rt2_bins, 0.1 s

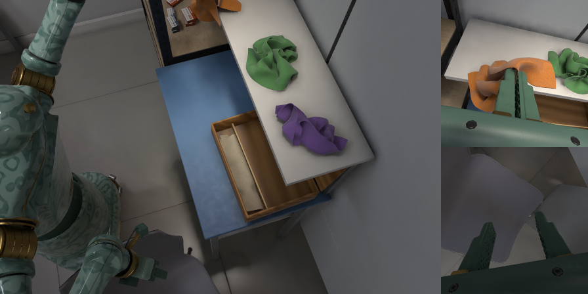R 485 -323 139, 35 -12 -93, 89 -27 37, 50. L 645 311 513, 84 18 -52, 20 -98 -1, 3. Base. Camera 655 -409 1144, 3 39 -92, 100 -8 0

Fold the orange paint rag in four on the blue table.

0 128 128 128 128 128 128 138 119 126 126 127 129 126 254 128 128 128
